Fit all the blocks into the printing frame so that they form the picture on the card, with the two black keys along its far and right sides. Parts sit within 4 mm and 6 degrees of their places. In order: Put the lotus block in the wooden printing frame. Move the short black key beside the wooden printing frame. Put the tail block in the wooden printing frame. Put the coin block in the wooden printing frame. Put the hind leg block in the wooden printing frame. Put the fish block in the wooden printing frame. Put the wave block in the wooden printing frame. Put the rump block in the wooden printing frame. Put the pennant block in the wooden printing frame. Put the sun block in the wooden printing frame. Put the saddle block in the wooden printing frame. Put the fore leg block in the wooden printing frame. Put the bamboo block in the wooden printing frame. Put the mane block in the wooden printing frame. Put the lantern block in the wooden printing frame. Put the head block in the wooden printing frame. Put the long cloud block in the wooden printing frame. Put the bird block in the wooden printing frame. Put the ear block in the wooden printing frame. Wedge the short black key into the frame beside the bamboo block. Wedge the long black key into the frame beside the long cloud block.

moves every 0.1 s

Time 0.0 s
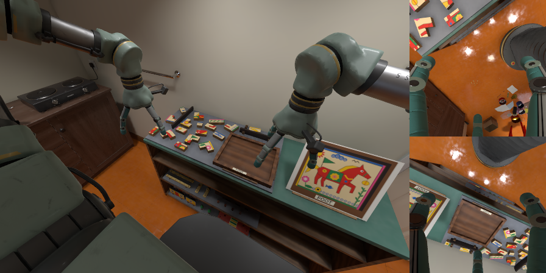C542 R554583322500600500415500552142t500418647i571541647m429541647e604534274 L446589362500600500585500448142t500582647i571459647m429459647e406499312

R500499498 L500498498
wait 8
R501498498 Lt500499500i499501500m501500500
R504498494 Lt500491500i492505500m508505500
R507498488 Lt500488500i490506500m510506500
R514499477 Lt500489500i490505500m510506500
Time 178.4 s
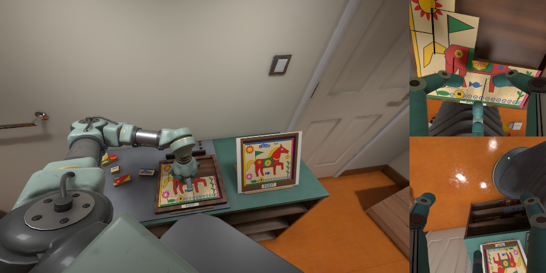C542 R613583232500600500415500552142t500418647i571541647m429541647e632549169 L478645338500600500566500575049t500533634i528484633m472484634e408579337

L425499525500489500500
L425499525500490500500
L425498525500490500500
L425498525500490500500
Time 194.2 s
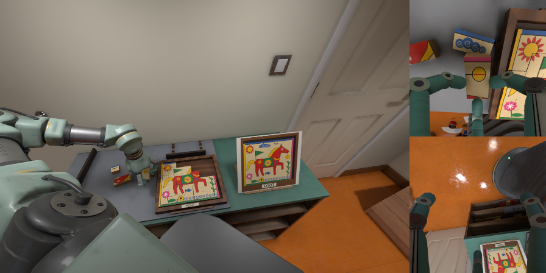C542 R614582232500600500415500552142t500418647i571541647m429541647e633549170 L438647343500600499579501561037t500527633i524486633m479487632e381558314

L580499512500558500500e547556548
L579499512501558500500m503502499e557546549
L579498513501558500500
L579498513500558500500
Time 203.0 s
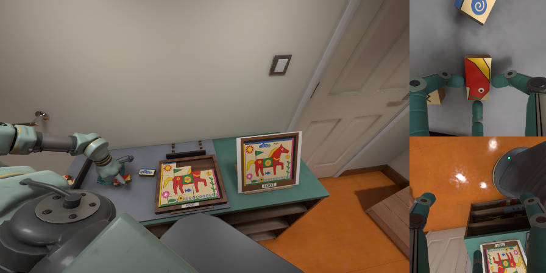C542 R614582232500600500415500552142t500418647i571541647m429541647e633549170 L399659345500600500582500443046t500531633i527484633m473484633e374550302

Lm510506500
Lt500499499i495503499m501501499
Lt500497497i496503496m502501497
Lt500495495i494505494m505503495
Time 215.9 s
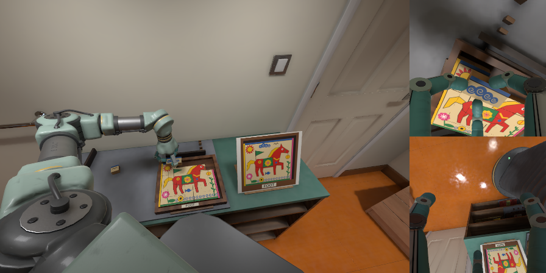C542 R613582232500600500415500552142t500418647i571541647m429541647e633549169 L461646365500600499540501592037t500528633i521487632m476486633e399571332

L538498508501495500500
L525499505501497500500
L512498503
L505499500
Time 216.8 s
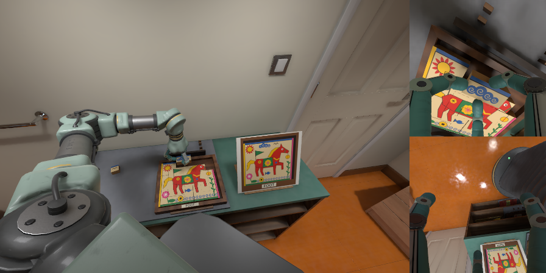C542 R613582232500600500415500552142t500418647i571541647m429541647e632549169 L470646367500600500536500593037t500528633i521487633m476486633e407575337

L496503500500502500500
L496507500
L497511499
L499513500
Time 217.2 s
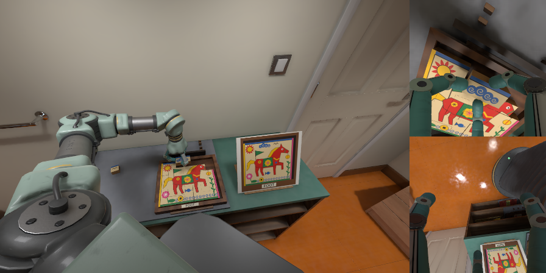C542 R613582232500600500415500552142t500418647i571541647m429541647e632549169 L469649367500600500538500592037t500528633i521487633m476486633e407575337

L500514500
L500513499
L500510499
L498508498
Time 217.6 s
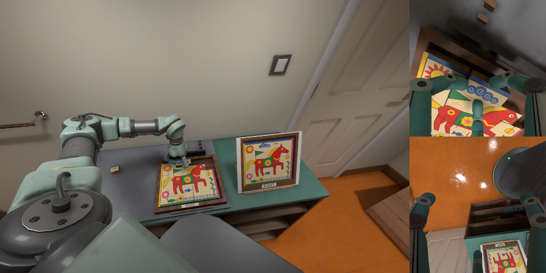C542 R613582232500600500415500552142t500418647i571541647m429541647e632549169 L469654367500600500538500592037t500528633i521487633m476486633e408578337

L498505497
L498503496i499502499
L498500496
hold
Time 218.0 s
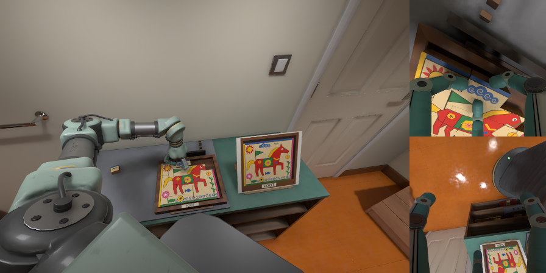C542 R613582232500600500415500552142t500418647i571541647m429541647e632549169 L469655366500600500538500592037t500528633i521487633m476486633e408578336

hold
L499499498
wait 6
L499500499
hold
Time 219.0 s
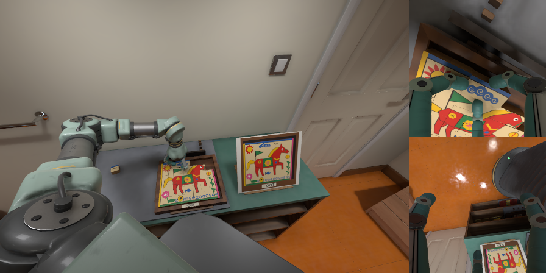C542 R613582232500600500415500552142t500418647i571541647m429541647e632549169 L469655366500600500538500592037t500528633i521488633m476486633e407578336

hold
Lt500494497i499501500m505506497
Lt500498499i499500500m502502499
Lt500501500i501500500m499500500
Lt500502500i502499500m498499500
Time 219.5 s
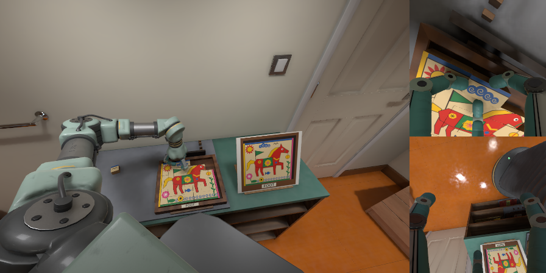C542 R613582232500600500415500552142t500418647i571541647m429541647e632549169 L469655366500600500538500592037t500528633i521488632m476486632e407578336

Lt500504500i504498500m497498500
Lt500504500i504497500m496497501
Li504497501m496497502
Li503498501m496498502
L500499499i503498501m496498502
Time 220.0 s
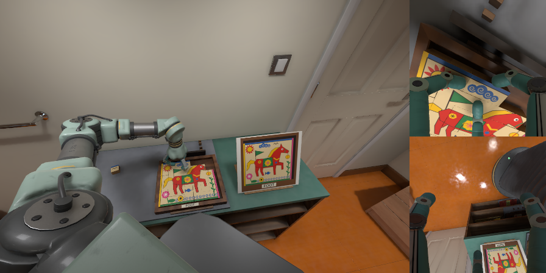C542 R613582232500600500415500552142t500418647i571541647m429541647e632549169 L469655366500600500538500592045t500533633i525485632m473485632e407578336

L500497499m496498502
L498493499
L493487499i501500500m496498502
L484481499i501500500m500499500
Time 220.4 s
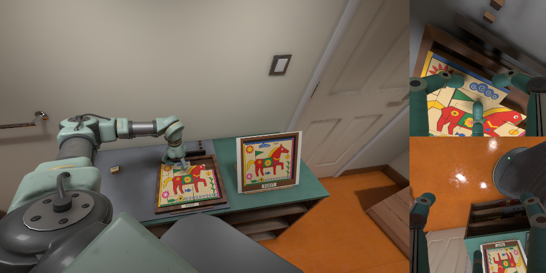C542 R613582232500600500415500552142t500418647i571541647m429541647e632549169 L467653366500600500538500592050t500533633i527484633m470483634e406577336

L469477499t500499500m502501499
L453476498m503502498
L438480497
L428486496499499500500t500500499
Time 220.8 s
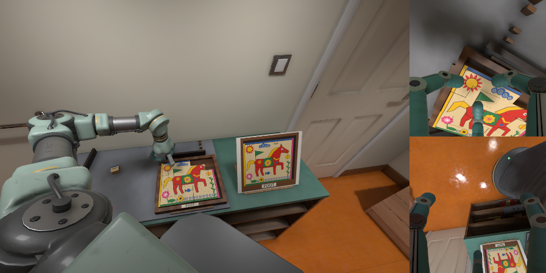C542 R613582232500600500415500552142t500418647i571541647m429541647e632549169 L451646365500600500538500592048t500532633i527484633m472484633e396570330

L423492496
L421496496
L422498496500499500500
L422499496
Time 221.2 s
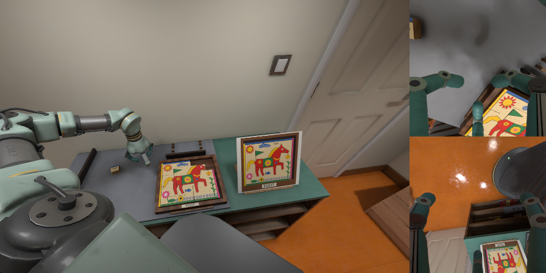C542 R613582232500600500415500552142t500418647i571541647m429541647e633549170 L425645364500600499537501593047t500532632i527484633m472484632e383560317

L422499496
L423498496501499500500
L428498496
L437498496
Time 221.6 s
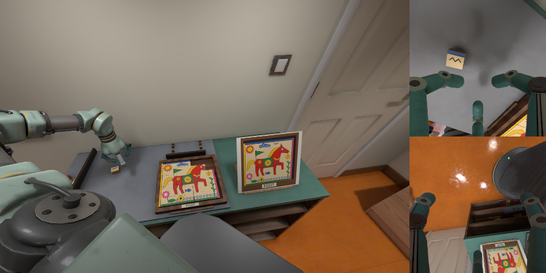C542 R614582232500600500415500552142t500418647i571541647m429541647e633549170 L399645363500600500536500593047t500532632i527484633m472484632e377552307

L453499497500499500500
L469499498
L484499498
hold
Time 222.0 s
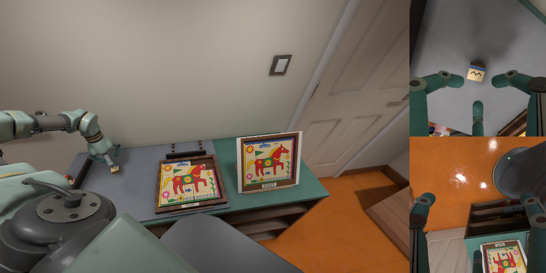C542 R614582232500600500415500552142t500418647i571541647m429541647e633549170 L388645363501600500535500594047t500532632i527484633m472484632e375549304

hold
L500498499
hold
L500499499
L500502499
L500507499
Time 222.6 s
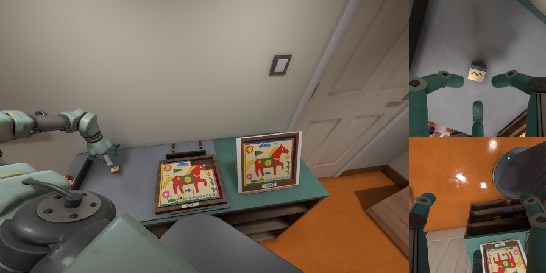C542 R614582232500600500415500552142t500418647i571541647m429541647e633549170 L388645363500600500535500594047t500532632i527484633m472484632e375549304

L501514499
L501519499500500501500
L500522499
L500522500
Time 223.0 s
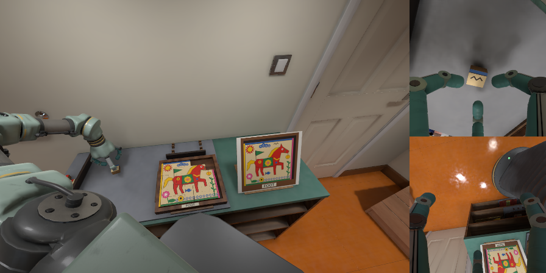C542 R614582232500600500415500552142t500418647i571541647m429541647e633549170 L388651363500600500535500594047t500532632i527484633m472484632e376552306

L500520499
L500516499
L500511499
L500507499
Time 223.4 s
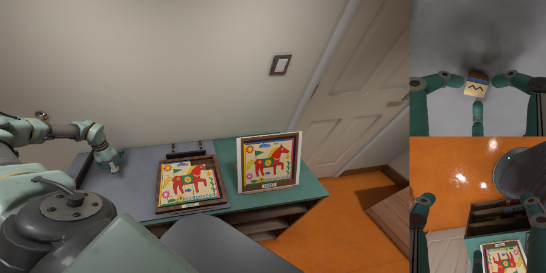C542 R614582232500600500415500552142t500418647i571541647m429541647e633549170 L388658363499600500535501594047t500532632i527484633m472484632e378555309

hold
hold
hold
Lt500497500i497502499m504502500
Lt500489500i490506499m510506500
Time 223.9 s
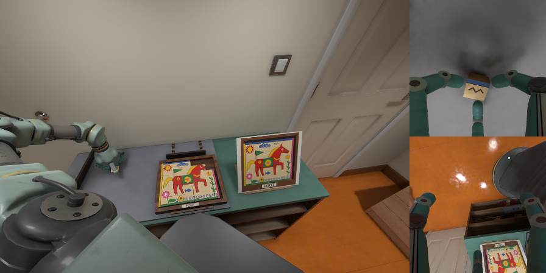C542 R614582232500600500415500552142t500418647i571541647m429541647e633549170 L388659363499600500535500594046t500531632i527484633m473485632e378555309

Li489506500m510506500
Lt500494500i491505500m509505500
Lt500498498i498501498m503502497
Lt500496497i496503495m506503495
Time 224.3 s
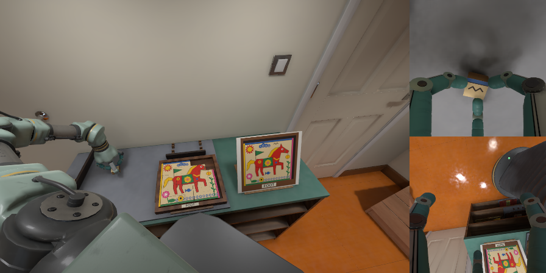C542 R614582232500600500415500552142t500418647i571541647m429541647e633549170 L388658363499600500535500594037t500526634i523487635m477487635e378555309

Li495503494m506504494
Li495503496
hold
Lt500495498i494504497m506505496
